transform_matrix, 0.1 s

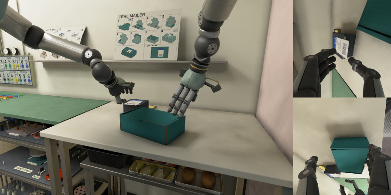R 618 -223 146, 18 34 -92, -98 8 -16, 126, tips 0 -75 145, 23 74 147, 0 74 147, -23 74 147. L 652 117 134, 80 20 -57, -56 -14 -82, 32, tips 0 25 145, 23 -23 146, 0 -24 146, -23 -24 146. Base. Camera 0 -472 315, 80 56 -21, 57 -82 0
right matrix: -0.021 -0.984 0.178 0.618 -0.938 0.081 0.336 -0.223 -0.345 -0.160 -0.925 0.146; gripper: 0.126; thumb: 0.000 -0.075 0.145; index: 0.023 0.074 0.147; middle: 0.000 0.074 0.147; ring: -0.023 0.074 0.147
left matrix: 0.241 -0.555 0.796 0.652 -0.970 -0.142 0.195 0.117 0.004 -0.819 -0.573 0.134; gripper: 0.032; thumb: 0.000 0.025 0.145; index: 0.023 -0.023 0.146; middle: 0.000 -0.024 0.146; ring: -0.023 -0.024 0.146
base: 0.000 0.000 0.000

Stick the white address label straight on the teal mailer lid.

right matrix: -0.021 -0.984 0.178 0.618 -0.939 0.081 0.336 -0.223 -0.345 -0.160 -0.925 0.146; ring: -0.023 0.073 0.147
left matrix: 0.241 -0.555 0.796 0.653 -0.971 -0.141 0.195 0.117 0.004 -0.820 -0.572 0.134; index: 0.023 -0.023 0.147; middle: 0.000 -0.024 0.147
